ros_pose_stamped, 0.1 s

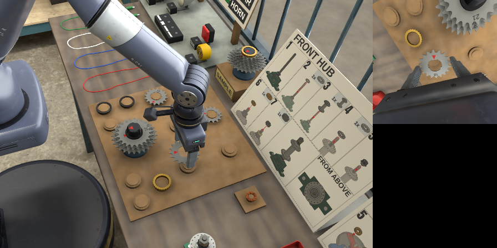R 470 -289 71, 1 0 -100, 5 100 0, 76. Base. Camera 213 -766 828, 30 56 -77, 92 -40 7
pose: {position: {x: 0.4697, y: -0.2890, z: 0.0707}, orientation: {x: 0.027, y: 1.000, z: -0.002, w: 0.003}}
gripper: {position: 0.0758}
base: {forward: 0.0000, left: 0.0000, turn_left: 0.000}

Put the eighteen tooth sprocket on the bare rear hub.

pose: {position: {x: 0.4434, y: -0.2633, z: 0.1031}, orientation: {x: -0.012, y: 1.000, z: -0.001, w: 0.002}}
gripper: {position: 0.0641}
